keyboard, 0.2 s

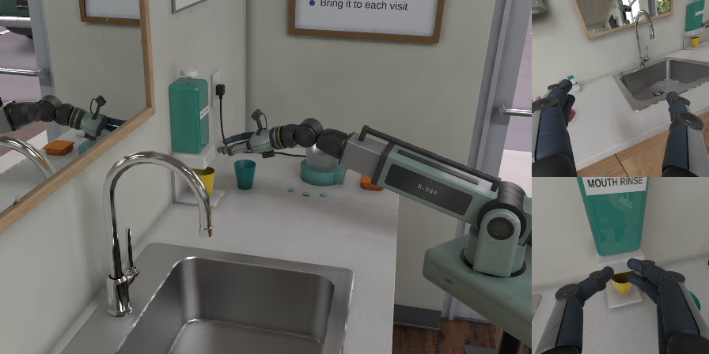R -95 581 1475, -86 33 38, 40 0 91, 19, tips 0 -18 146, 12 18 147, -12 18 147. L 235 568 551, -89 7 45, 45 31 84, 126, tips 0 75 145, 12 -74 147, -12 -74 147. Camera 754, 1 41 91, 100 -2 0

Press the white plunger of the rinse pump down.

R> d3 r48 s1 q1 x11 thumb 0 6 0 index 0 -5 0 middle 0 -6 0
